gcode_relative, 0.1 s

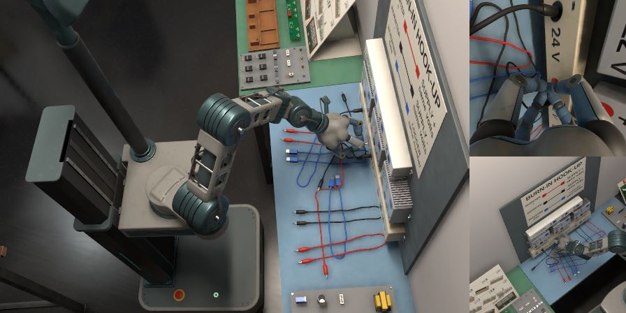R 622 146 99, 68 0 -73, 52 -70 49, 6, tips 0 -15 154, 9 0 151, 0 10 152, -13 0 153. Base. Camera 469 -580 1377, -15 48 -87, 99 3 -16

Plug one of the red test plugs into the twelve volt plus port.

G91 G1 X0.6 Y-0.1 Z1.2 A-0.3 B1.6 C0.0 S0.0
M100 (thumb) 0.0 1.1 -0.5
M100 (index) -1.3 0.0 -0.2
M100 (middle) 0.0 -1.5 -0.6
M100 (ring) 1.0 0.0 -0.5
